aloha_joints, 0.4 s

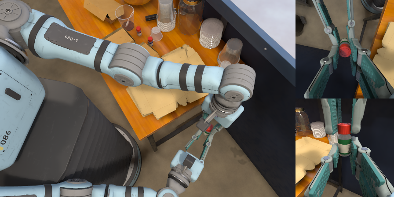R joints 41 -14 36 -104 57 -98, 551 127 184, 34 93 -14, 94 -35 0, 19. L joints 73 -5 31 6 -107 63, 555 139 234, -5 -13 -99, -84 54 -3, 20. Torso joints 368. Camera 476 -54 860, -18 35 -92, 96 24 -10
[1.281, -0.084, 0.545, 0.113, -1.860, 1.105, 0.17, 0.722, -0.252, 0.630, -1.807, 0.995, -1.718, 0.16, 0.368]

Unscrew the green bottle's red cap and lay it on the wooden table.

[1.277, -0.082, 0.554, 0.117, -1.862, 1.950, 0.00, 0.720, -0.251, 0.629, -1.799, 0.996, -1.722, 0.00, 0.368]
